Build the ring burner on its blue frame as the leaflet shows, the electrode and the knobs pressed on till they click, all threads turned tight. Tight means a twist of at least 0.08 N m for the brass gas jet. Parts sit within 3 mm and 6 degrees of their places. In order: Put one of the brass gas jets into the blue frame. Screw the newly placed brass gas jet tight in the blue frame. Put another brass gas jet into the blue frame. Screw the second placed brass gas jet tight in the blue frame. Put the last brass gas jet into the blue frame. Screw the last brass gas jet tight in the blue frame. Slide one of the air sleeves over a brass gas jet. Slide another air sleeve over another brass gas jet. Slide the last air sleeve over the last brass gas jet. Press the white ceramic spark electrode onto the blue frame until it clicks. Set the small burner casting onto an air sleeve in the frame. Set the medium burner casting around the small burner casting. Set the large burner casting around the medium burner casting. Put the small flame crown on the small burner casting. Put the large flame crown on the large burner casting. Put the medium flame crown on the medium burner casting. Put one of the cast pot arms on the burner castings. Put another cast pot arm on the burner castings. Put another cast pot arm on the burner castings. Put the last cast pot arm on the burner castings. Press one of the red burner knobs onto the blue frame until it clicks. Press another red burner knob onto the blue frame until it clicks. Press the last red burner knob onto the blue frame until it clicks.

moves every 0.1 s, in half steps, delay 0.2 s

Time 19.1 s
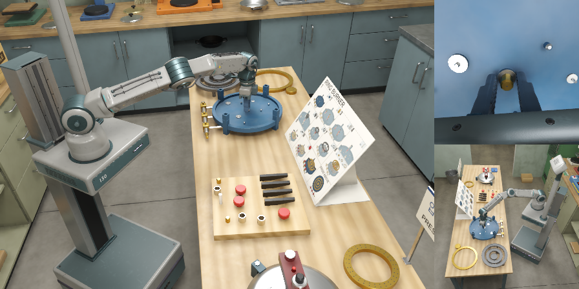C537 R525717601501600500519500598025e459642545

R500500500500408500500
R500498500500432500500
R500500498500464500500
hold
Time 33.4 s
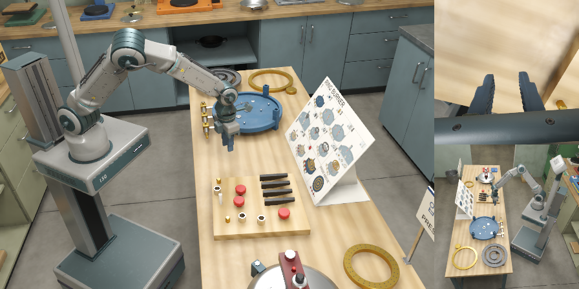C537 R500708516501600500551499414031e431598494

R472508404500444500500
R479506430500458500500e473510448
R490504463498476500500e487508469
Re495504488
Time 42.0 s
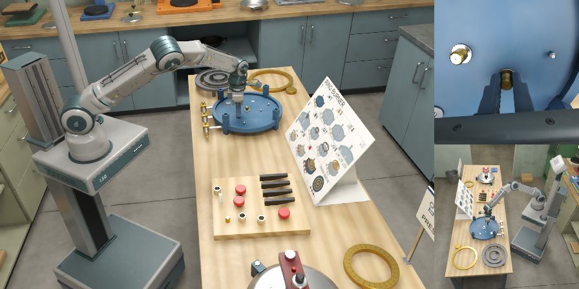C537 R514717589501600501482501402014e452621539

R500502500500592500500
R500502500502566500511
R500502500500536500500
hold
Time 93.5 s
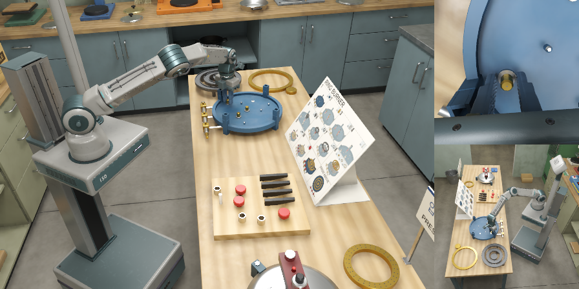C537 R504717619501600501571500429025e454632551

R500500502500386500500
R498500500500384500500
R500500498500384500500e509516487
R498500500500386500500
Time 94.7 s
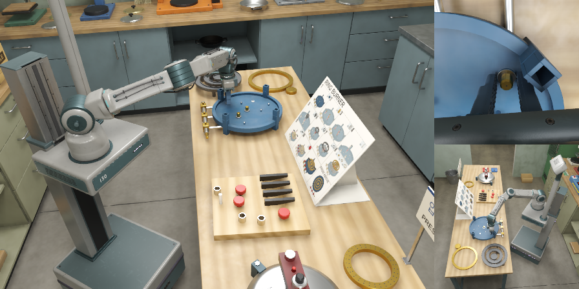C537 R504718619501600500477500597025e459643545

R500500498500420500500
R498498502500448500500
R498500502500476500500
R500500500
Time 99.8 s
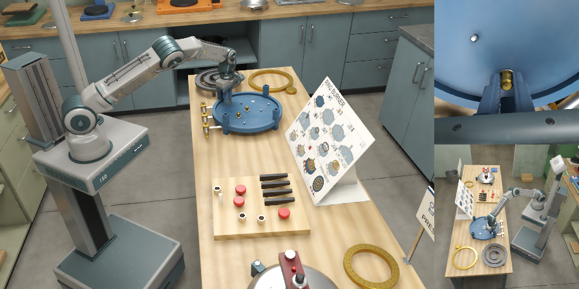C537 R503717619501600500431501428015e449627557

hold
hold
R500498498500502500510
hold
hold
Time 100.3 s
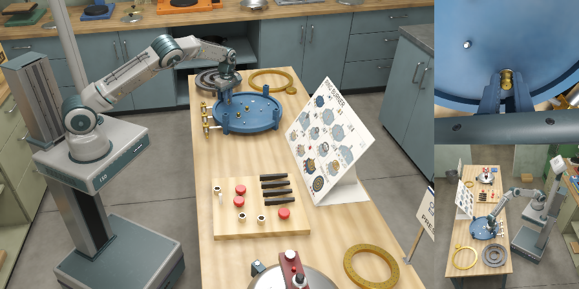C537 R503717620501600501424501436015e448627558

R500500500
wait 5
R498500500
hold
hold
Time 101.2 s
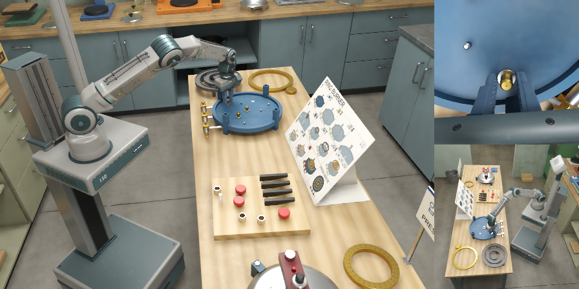C537 R503717619501600500423501436025e448627558

hold
R500474500e499492492
R500446498
R499426486500498500500
R495424470500496500515
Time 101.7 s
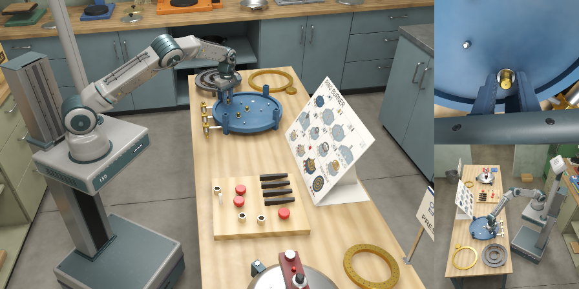C537 R503717619501600500423501436025e448626557

R494442438500494500500
R492466404500492500500
R492486378500490500500e487440409
R491492368500488500500e484444403
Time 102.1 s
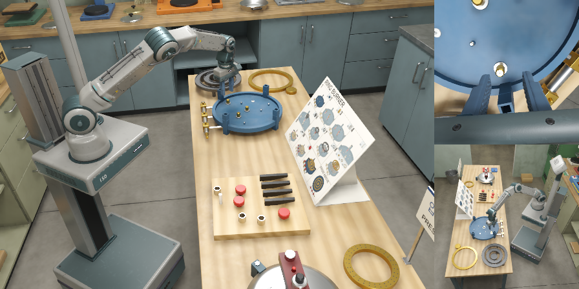C537 R502701613502600500425502434040e445616551

R488494366500488502500e479450410
R487496375498490502500e476458420
R490498401498492500500
R495500428500494500500
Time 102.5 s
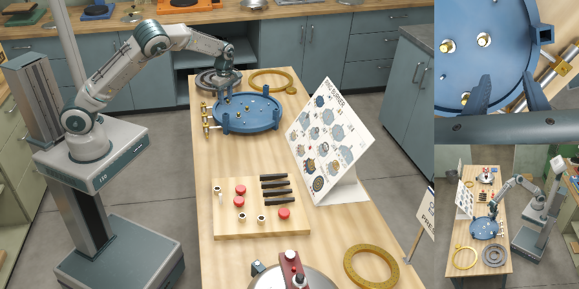C537 R500699587502600501430502428040e441604532

R495500448500496502500
R496500456498496502500
R496500462
R498502458500496500500
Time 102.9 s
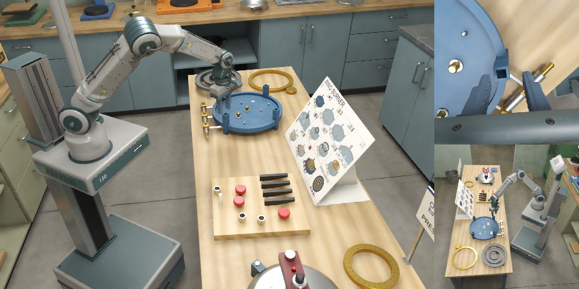C537 R499699570501600501434501425040e437599521

R495504432500494500500
R492508400500492500500
R489512376500490500500e475486432
R488516366500488500500e474490426
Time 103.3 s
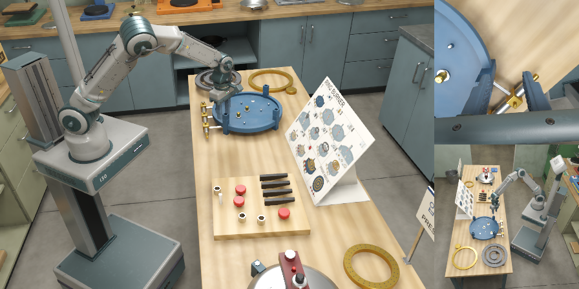C537 R498699562501600500436501423040e435596516

R488516364500488500500e473494428
R488516364500488500500e473498430
R490518362500488500500
R488518363500488500500
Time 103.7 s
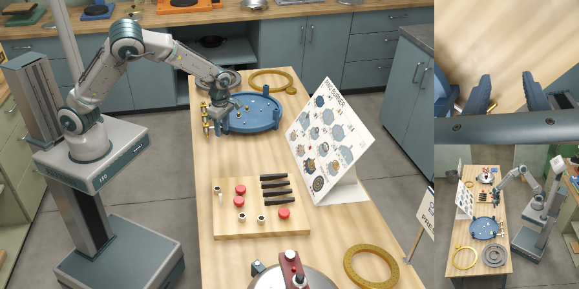C537 R495703533501600500443501418040e429594501

R488518364498488500500
R488518366498488500500
R489518368500490500500e479518434
R489516376500490500500e479522434
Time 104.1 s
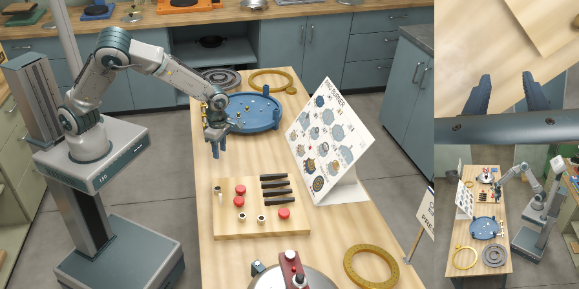C537 R493706504501600500450501413040e424595488

R492512400500492500500
R495508428498494500500
R498504462
R499502486
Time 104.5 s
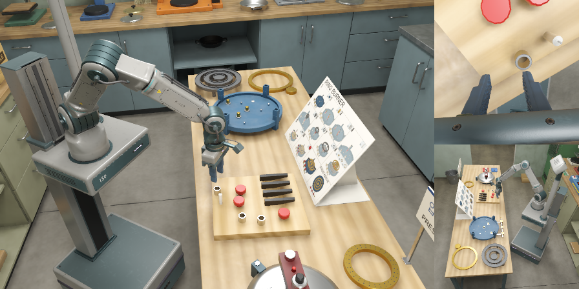C537 R490710479501600500457501410040e419599475

hold
R500500502500500500500
R500502502
R500512500
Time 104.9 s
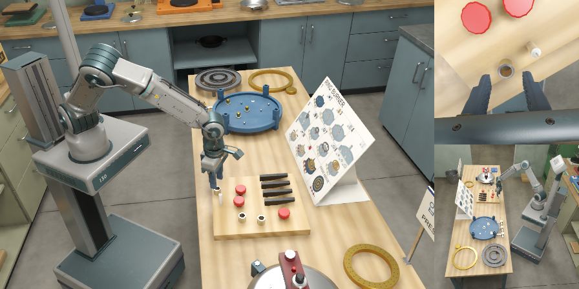C537 R490710474501600499458500409040e419600473

R500524500
R500536500
R500542502
R500536500
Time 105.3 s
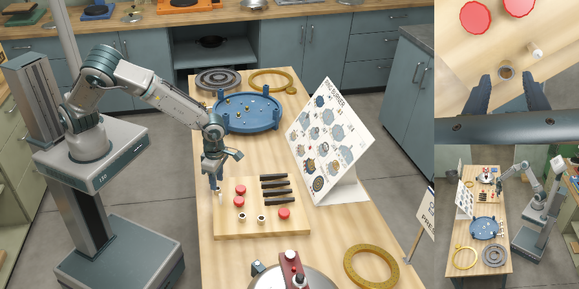C537 R490713474501600499458500409040e420601472

R500526500
R500516500
R500510500
hold
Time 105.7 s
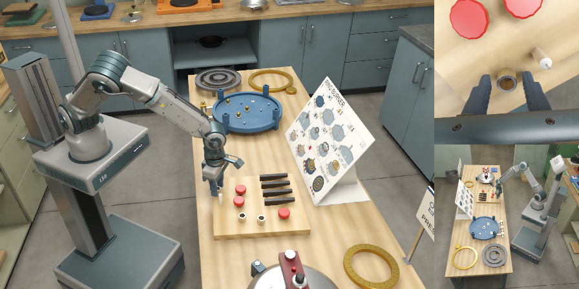C537 R490720474501600499458500409040e423604471

hold
R498498500500500500460
hold
R500500500
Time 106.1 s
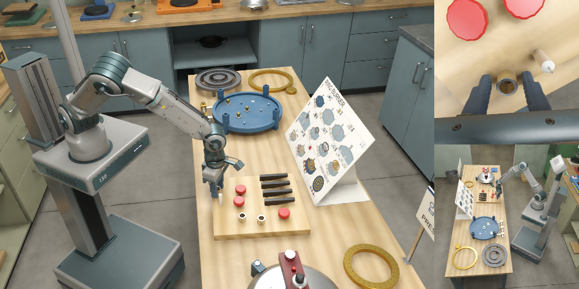C537 R490722474501600499458500409040e424605471

hold
hold
hold
R500474504
R503450514
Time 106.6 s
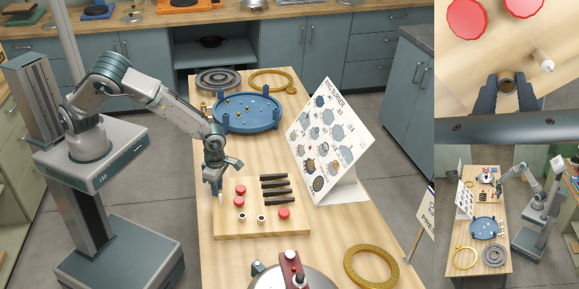C537 R490721474501600499458500409023e424605471

R510444539e488476521
R517458569e503482530
R526476600e523490544
R533488623
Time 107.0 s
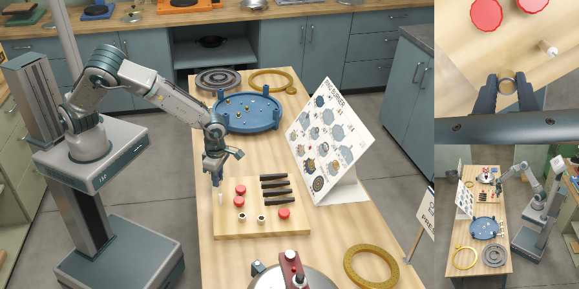C537 R491714477501600499458500409023e421601474

R536494633
R536494635
R534494635
R536494635e546516562
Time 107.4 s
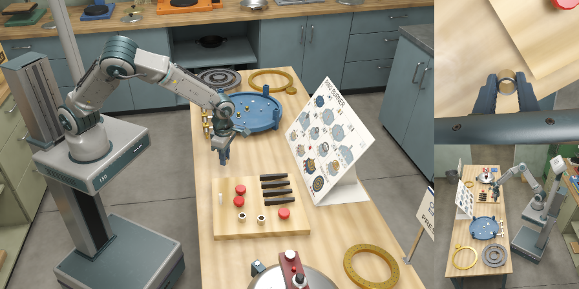C537 R497710501501600499458500409023e428600485

R536496635e546522562
R536496635e545526568
R534494635e542530574
R534492635e540534576
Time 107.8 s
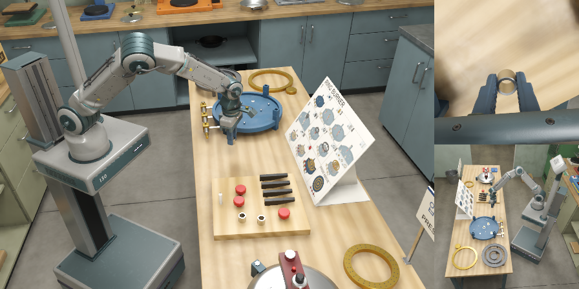C537 R506709533501600499458500409023e438603499

R534494635e540538580
R536494635e539544585
R536496635
R536496633
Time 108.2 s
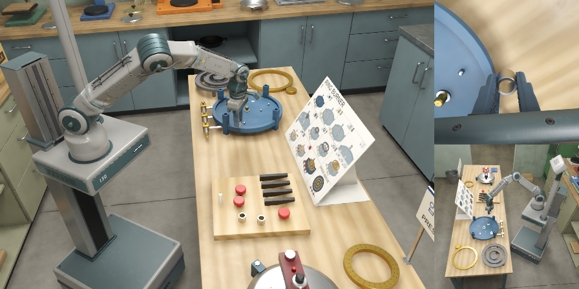C537 R513708561501600500458500409023e447610515

R533494629
R530494620
R526496598
R519496572
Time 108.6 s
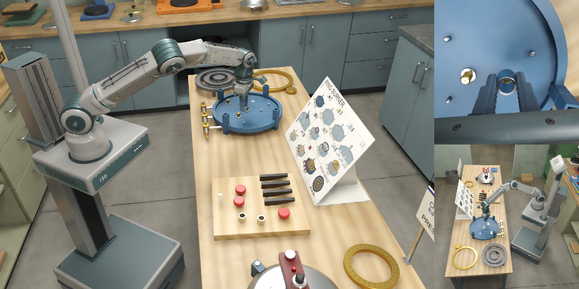C537 R521707589500600500458500409023e453622535

R512498537
hold
hold
hold
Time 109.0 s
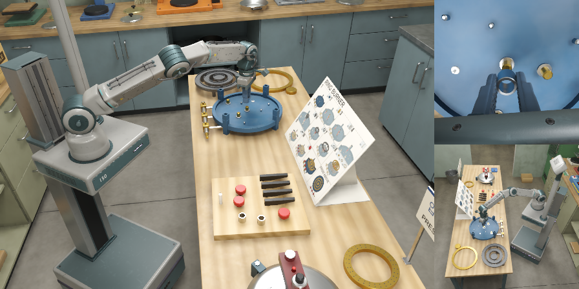C537 R524706602501600500458500409023e455633550

hold
hold
R500510500
R500520500
R498528500
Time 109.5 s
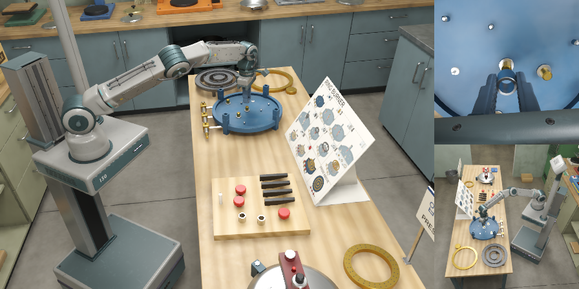C537 R524706602501600500458500409023e455633549

R498526500
R500524498
R500522500
R500522500
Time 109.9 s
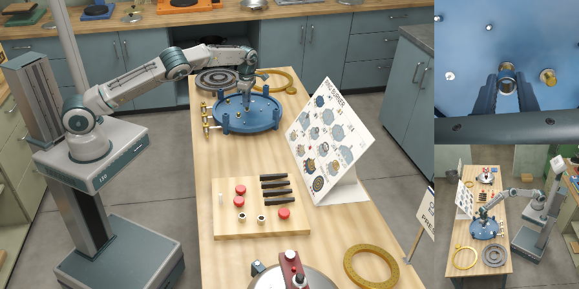C537 R524712602501600500458500409023e455635549

R498522500
R500514500
hold
hold
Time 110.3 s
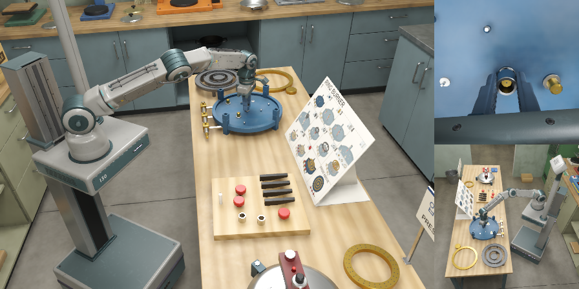C537 R524717602501600500458500409023e456637550

hold
R500500498500500500514
Re501502494
hold
hold
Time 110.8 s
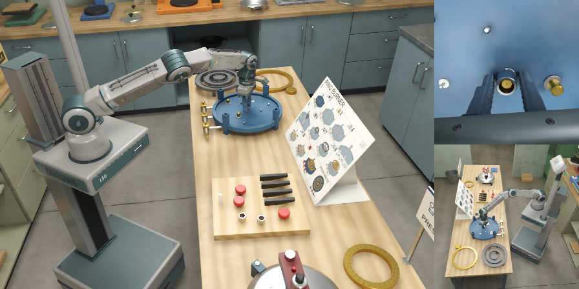C537 R524717602501600500458500409037e456637550

hold
hold
R500474500
R500448498
R497432486
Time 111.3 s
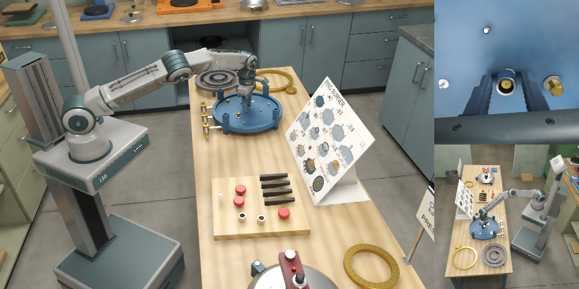C537 R524717602501600500458500409037e456637549

R497438466500500500503
R495458432
R492482404e494444418
R490498382e490446404
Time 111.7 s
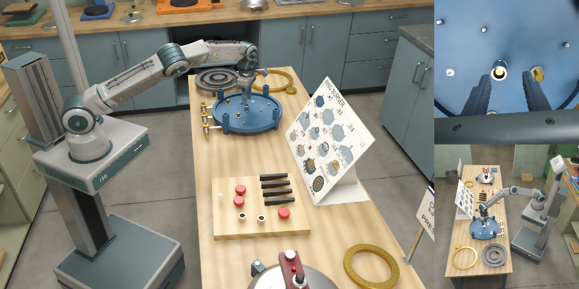C537 R524704597501600500458501409040e454630546

R489504372e486450403
R488506366e481454407
R488506366e479462412
R488506366e477470416
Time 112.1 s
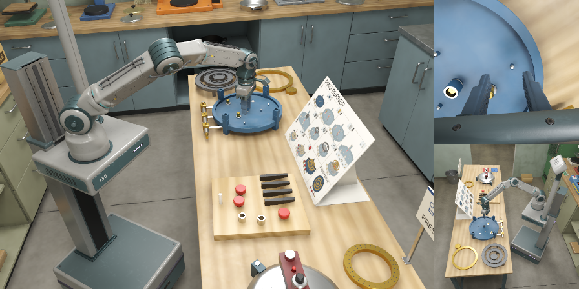C537 R522704572501600500458500409040e452619528

R488506366
R488506366
R488506366
R488506366
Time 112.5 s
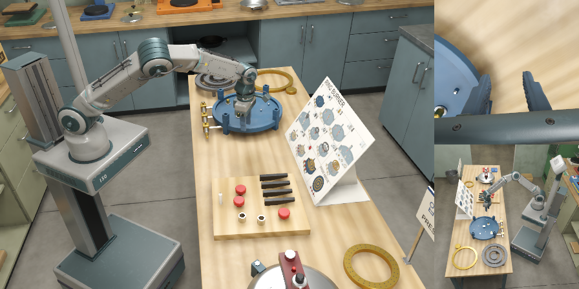C537 R519705544501600500458500409040e447611510

R488508366e473494428
R489508368e475500428
R488508366
R488506366
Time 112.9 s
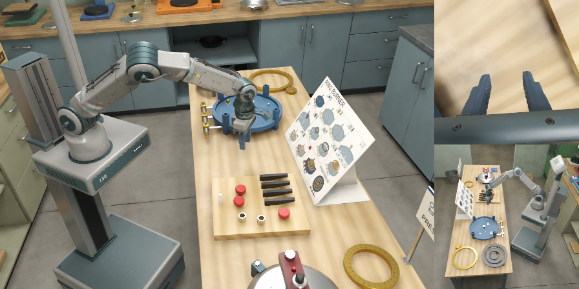C537 R517706520501600500458500409040e441608495

R488506366
R489506368
R489506368e478520440
R488508366e478526440
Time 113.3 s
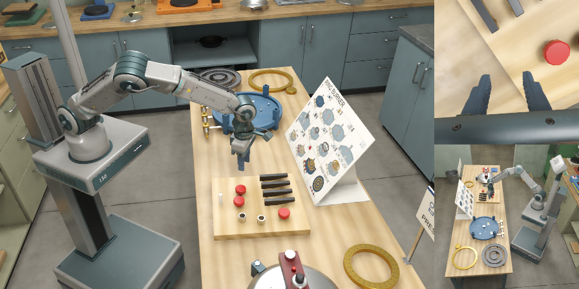C537 R514708492501600500458500409040e436609482

R488508366e480530442
R489506372
R492504382
R493506406
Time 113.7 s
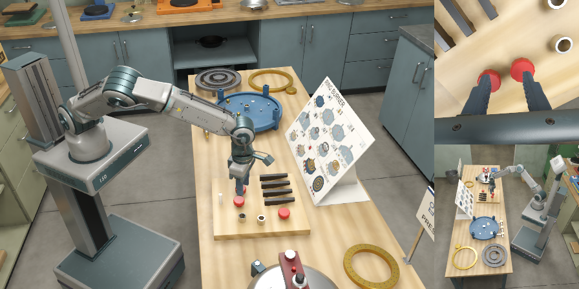C537 R511709464501600500458500409040e431614470

R493504430
R496502464
R499500486
hold
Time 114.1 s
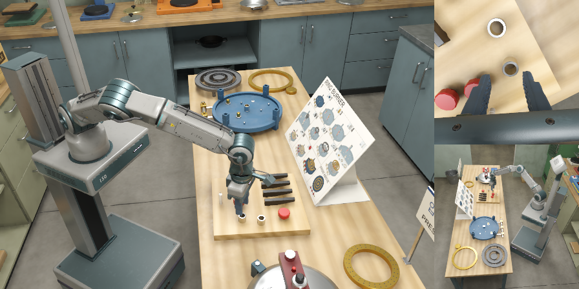C537 R509710442501600499458500409040e429620462

hold
hold
R500512502
R500524502
R500538502
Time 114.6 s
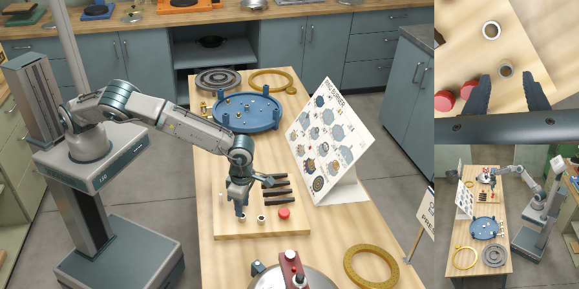C537 R509710442501600499458500409040e429620462

R500542500
R500538500
R500526500
R500514500
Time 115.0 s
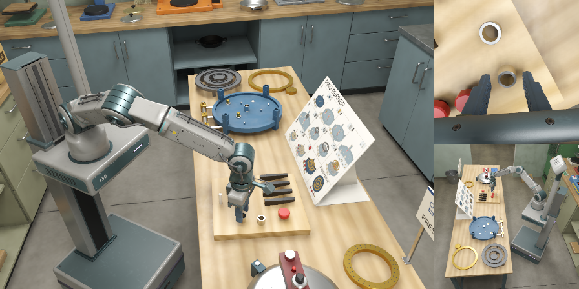C537 R509718442501600499458500409040e431623461

R500508500
hold
R500502500
R500500500500500500460
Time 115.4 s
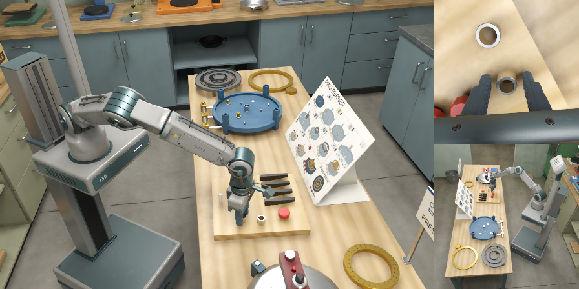C537 R509721442501600499458500409040e432625461

hold
hold
hold
hold
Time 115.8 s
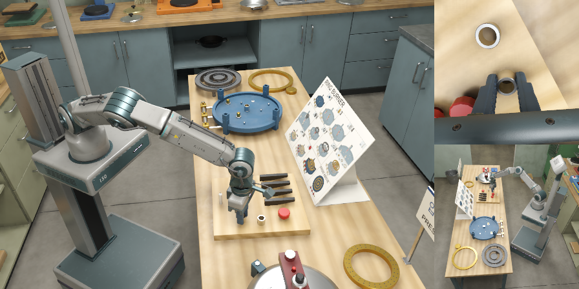C537 R509721442501600499458500409024e432625461

hold
R499474506
R499450514
R500444540e489464515
R501458570
R503476604
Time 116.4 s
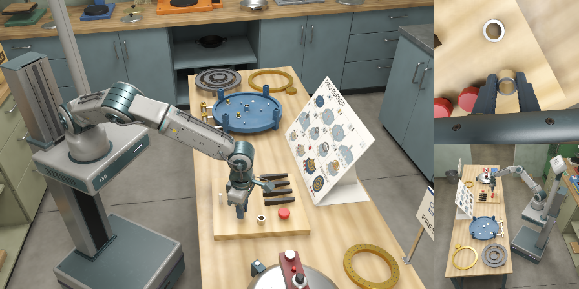C537 R509716443501600499458500409024e431622462

R503488628
R504494638
R504494638
R502494639e519478552
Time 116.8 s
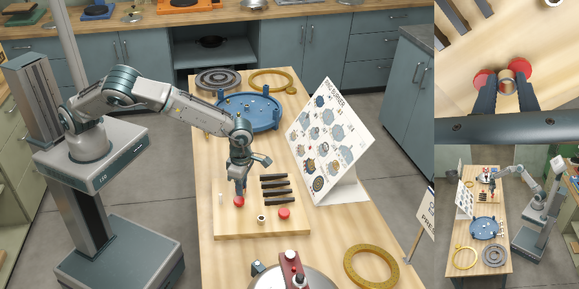C537 R510710467501600499458499409024e431614470

R502494640
R502496640
R504494640
R504496640
